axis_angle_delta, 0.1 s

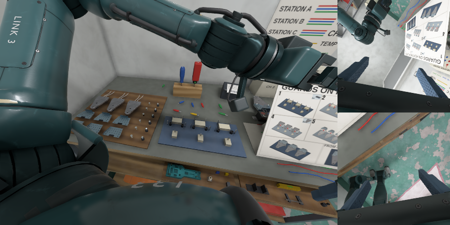R 346 -320 109, 0 0 -100, 0 -100 0, 110. L 407 -113 351, 35 -89 -30, 84 44 -31, 110. Base. Head 29 43. Camera 101 41 460, 64 36 -68, 49 -87 0

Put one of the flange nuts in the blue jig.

right position: 0.0 0.0 0.0
left position: 5.5 4.8 -2.2; rotation: -0.29 0.67 0.68 33.7
base: 0.0 0.0 0.0
